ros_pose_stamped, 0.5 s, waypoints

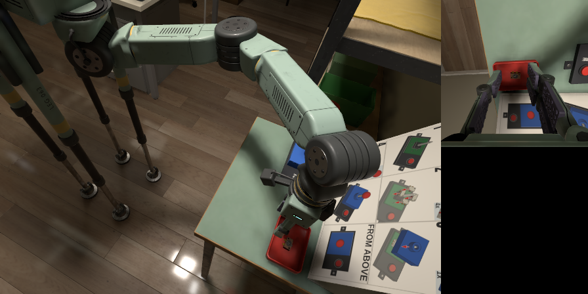R 827 -108 119, 0 -1 -100, 0 100 -1, 42. Base. Camera 757 -349 617, -23 55 -80, 87 49 8
pose: {position: {x: 0.8269, y: -0.1079, z: 0.1188}, orientation: {x: 0.001, y: -1.000, z: 0.003, w: 0.002}}
gripper: {position: 0.0421}
base: {forward: 0.0000, left: 0.0000, turn_left: 0.000}

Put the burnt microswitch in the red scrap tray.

finished: true
